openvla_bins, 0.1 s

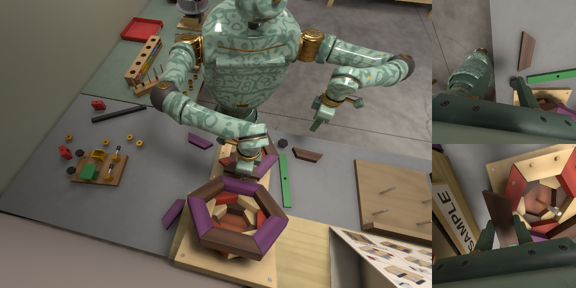R 92 85 708, 0 50 87, 23 -84 49, 36. L 381 -81 790, 0 51 86, -45 77 -45, 49. Base. Camera 790, -1 -50 -87

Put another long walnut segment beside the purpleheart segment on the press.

128 129 131 128 128 128 62 128 128 128 128 128 128 115 128 128 128
